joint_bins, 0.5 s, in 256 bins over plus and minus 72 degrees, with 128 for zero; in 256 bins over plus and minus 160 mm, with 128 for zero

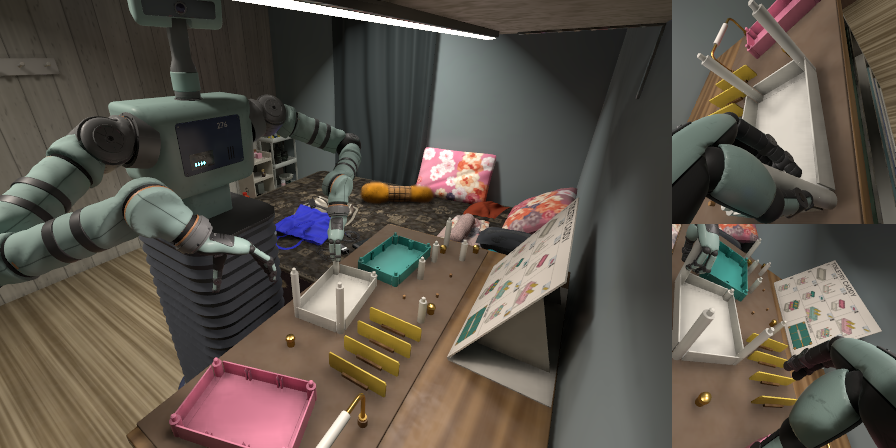R joints 28 63 -19 123 98 -77 17, 420 -212 1020, 5 7 -100, 61 78 9, 81, tips 13 -10 103, 18 89 104, 3 90 105. L joints 39 60 -61 122 64 -59 35, 367 139 874, -4 4 -100, -60 80 5, 11, tips 13 -24 105, 18 -47 105, 4 -49 104. Torso joints 308. Base. Camera 852 -509 1374, -53 72 -44, 81 59 -2

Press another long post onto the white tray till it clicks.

128 128 128 129 128 128 128 255 128 128 128 128 128 128 128 128 128 129 129 129 130 129 127 129 87 128 136 127 128 118 128 128 120 128 128 128 128 128
